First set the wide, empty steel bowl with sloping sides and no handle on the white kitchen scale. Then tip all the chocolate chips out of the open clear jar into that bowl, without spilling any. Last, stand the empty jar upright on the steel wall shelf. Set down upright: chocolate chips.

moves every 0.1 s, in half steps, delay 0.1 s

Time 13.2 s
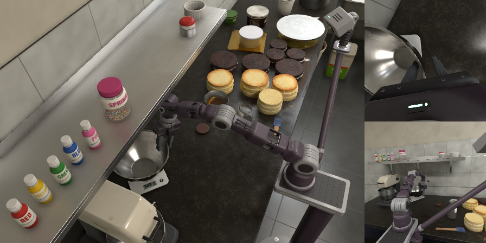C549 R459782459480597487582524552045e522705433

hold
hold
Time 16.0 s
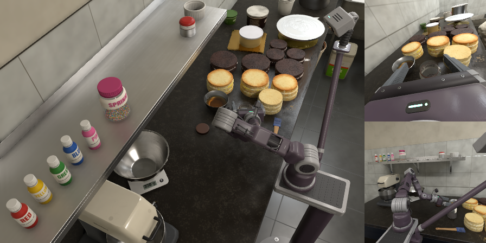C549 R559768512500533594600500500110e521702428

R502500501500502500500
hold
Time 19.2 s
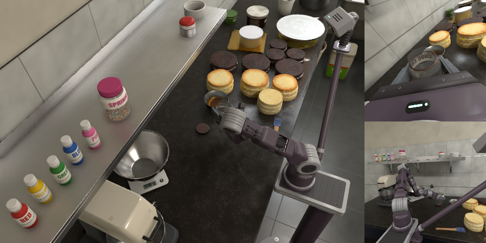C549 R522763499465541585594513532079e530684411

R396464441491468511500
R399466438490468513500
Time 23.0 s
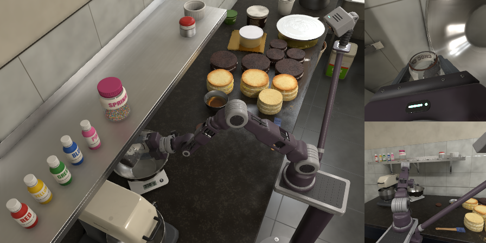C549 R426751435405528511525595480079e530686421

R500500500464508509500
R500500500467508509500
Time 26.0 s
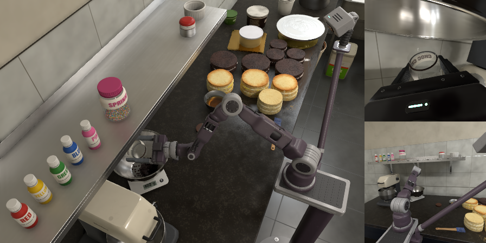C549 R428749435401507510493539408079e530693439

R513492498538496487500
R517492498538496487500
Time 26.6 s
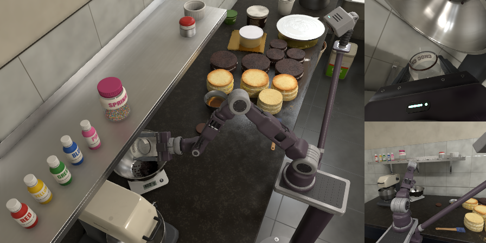C549 R435745434402517510505573432079e537681430

R563462495536494486500
R575456495538494487500
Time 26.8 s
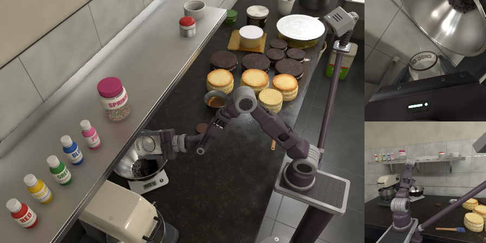C549 R443740433403521511512583446079e542675427

R585452494538494487500
R589448494538494487500
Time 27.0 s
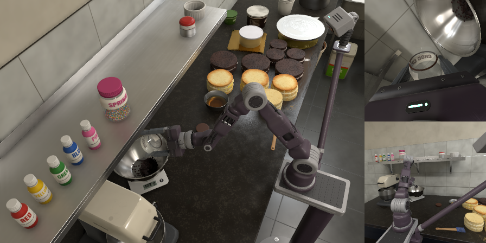C549 R452735433404524512517589458079e550668423

R589446494538494487500
R588444496538494487500
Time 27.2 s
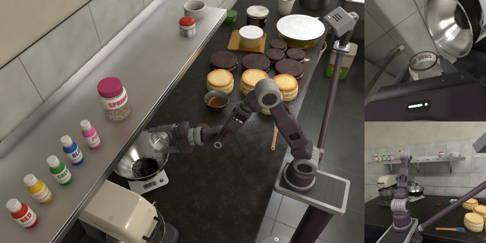C549 R459731432404526513520592468079e561661418

R583440500536494486500
R576434505536494486500
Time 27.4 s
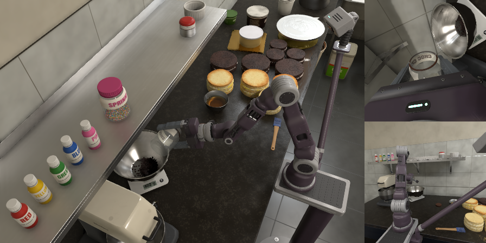C549 R470723432405529515527595484079e572657414

R573430510538494487500
R564424517538494487500
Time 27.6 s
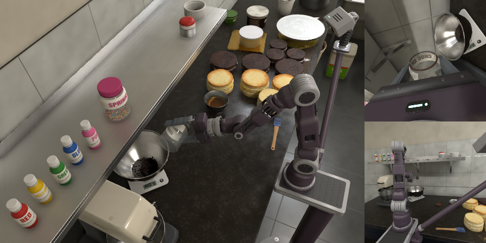C549 R478716433407531517531595498079e585654410

R558418523536494486500
R551412528538494487500
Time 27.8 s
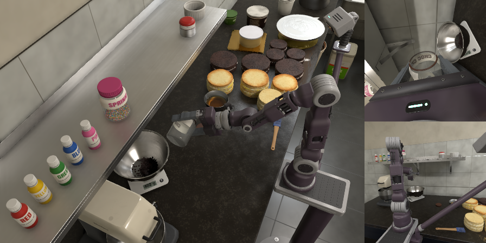C549 R483710435407533518535593508079e596653406

R546408529538494487500
R539406532538494487500
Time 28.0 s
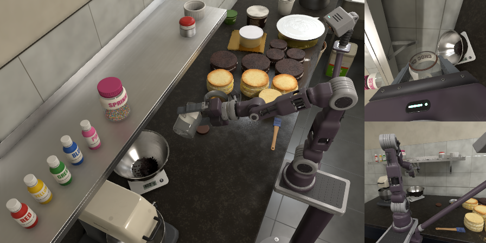C549 R488701438409535521539590521079e603654402

R535404535538494487500
R528402535539494488500
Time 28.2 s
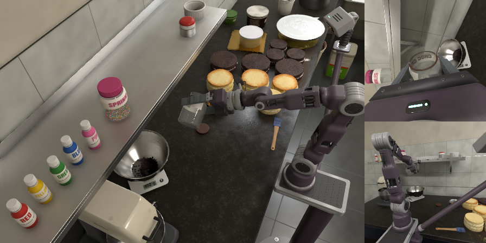C549 R492691441410537523543584534079e607655398

R523402537538494487500
R519400539538494487500
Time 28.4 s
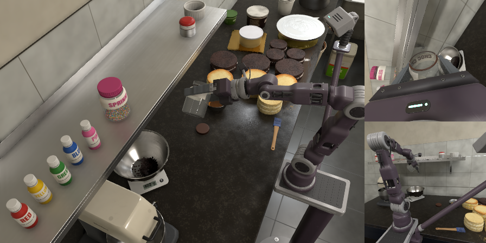C549 R495681445411538526546576547079e608655397

R513400538539494488500
R505406538538494490500
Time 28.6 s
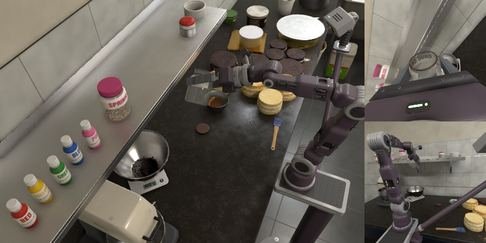C549 R497668450413538530549563560079e608655398

R498412538537494489500
R486424540537494489500
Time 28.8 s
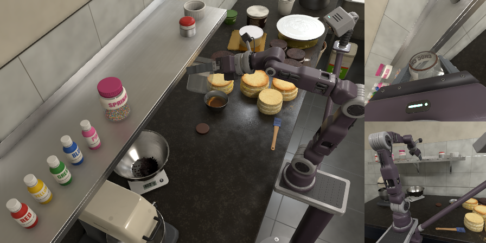C549 R497661453413538532549555567079e605654401

R473438542539494488500
R454456543539492488500
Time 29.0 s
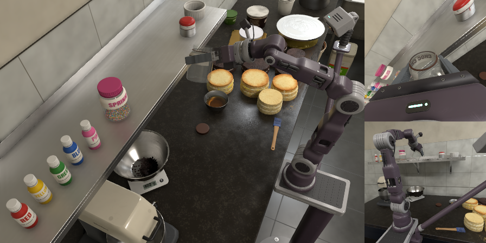C549 R496653457415538536550543575079e599654404

R437472544537494489500
R419488547537494489500
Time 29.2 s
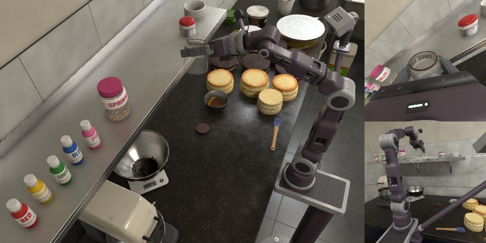C549 R490649462415537538550530581079e592653409

R408502550538494490500
R405510546533494491500
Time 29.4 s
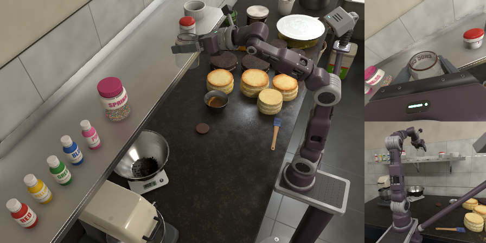C549 R482648467416536542549516585079e583654413

R413514542525494494500
R426518535515496497500
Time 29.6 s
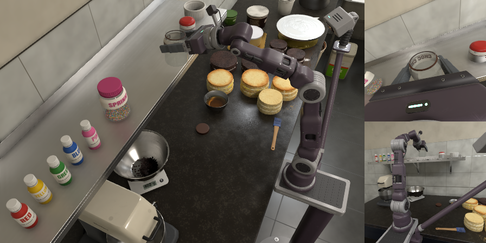C549 R472649472417534544548505588079e575656418

R445520526
R470512512
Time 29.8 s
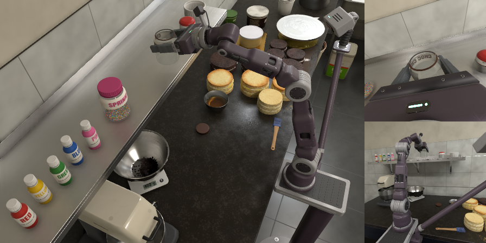C549 R465651475417533544547500588079e570658420

R488506505
hold
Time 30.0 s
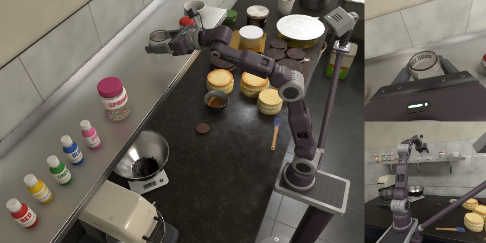C549 R463652476417533544547500588079e568659421

R500500500500500500500
hold
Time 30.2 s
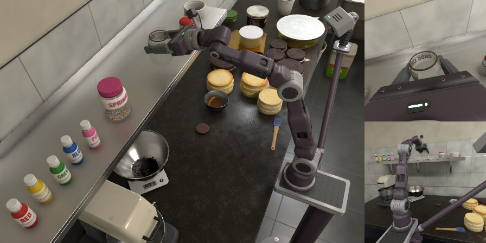C549 R463652476417532544547500588079e568659421

R500502500
R500506500
R500510500
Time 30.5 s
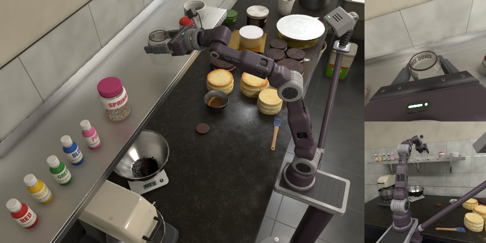C549 R463653476416532544547500588079e569659421

R501512498
R501512498
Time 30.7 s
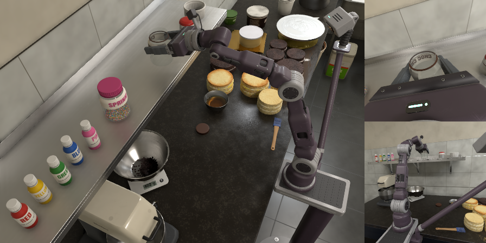C549 R463654476416532544547500588079e569658420

R500512500
R500500500
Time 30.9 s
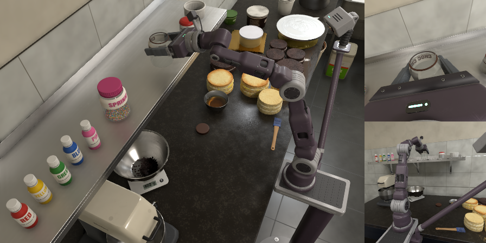C549 R463655476416532544547500588079e570658420

hold
hold
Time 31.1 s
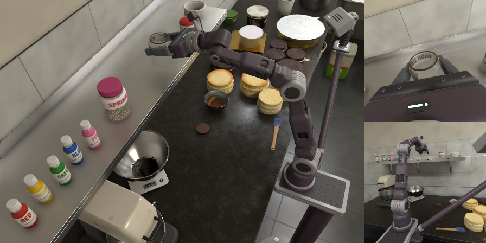C549 R463655476417533544547500588079e570658420

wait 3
R500500500500500500531
hold
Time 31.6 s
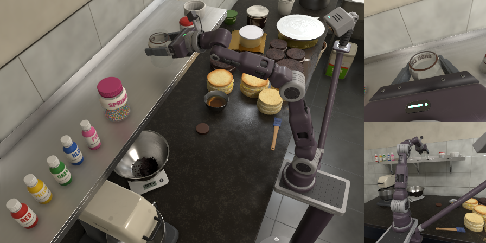C549 R463655476416532544547500588079e570658420

hold
hold
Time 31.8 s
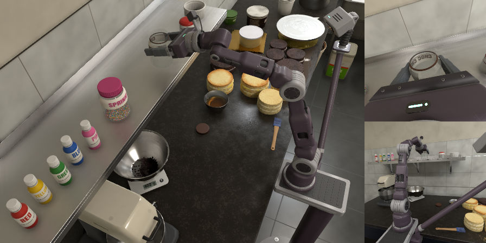C549 R463655476416532544547500588104e570658420

hold
hold
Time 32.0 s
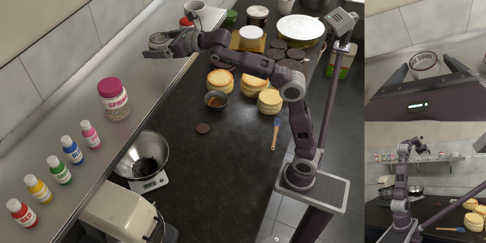C549 R463655476416532544547500588110e570658420

hold
R517498491
R538496478
R561494467
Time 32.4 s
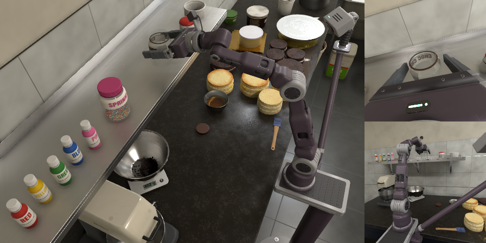C549 R465654475416532544547500588110e574657418

R573494462
R577492460
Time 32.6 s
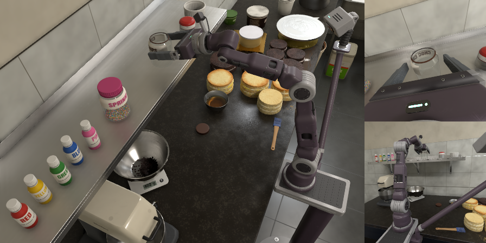C549 R472654471416532544547500588110e582655414

R573494462
R564494466
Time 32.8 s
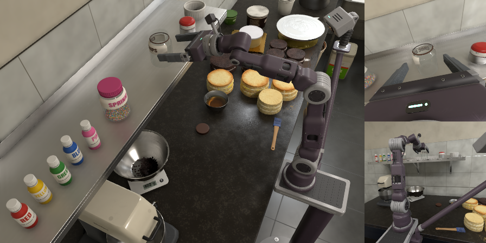C549 R482653466416532544547500588110e590653410

R551496472
R531498483
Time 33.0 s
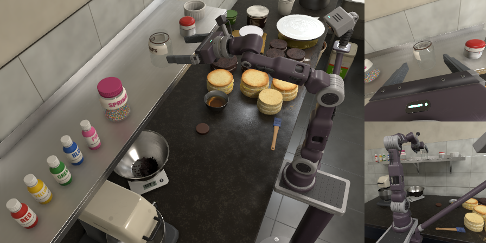C549 R486652464416532544547500588110e596653407

hold
hold
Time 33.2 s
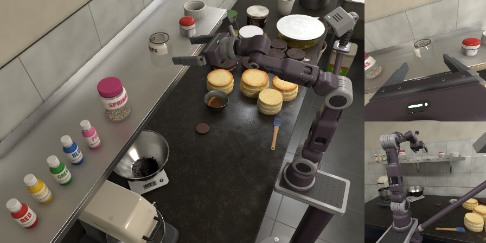C549 R489652462416532544547500588110e597653406

hold
R500500500
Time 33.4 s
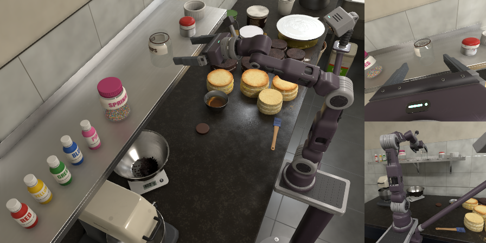C549 R489652462416532544547500588110e597653406

hold
hold
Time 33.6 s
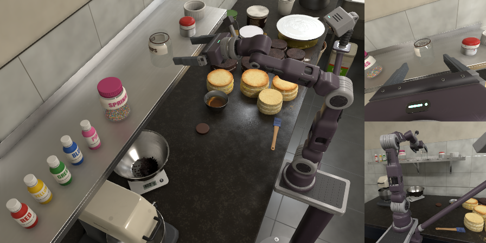C549 R489652462416533544547500588110e597653406

hold
hold
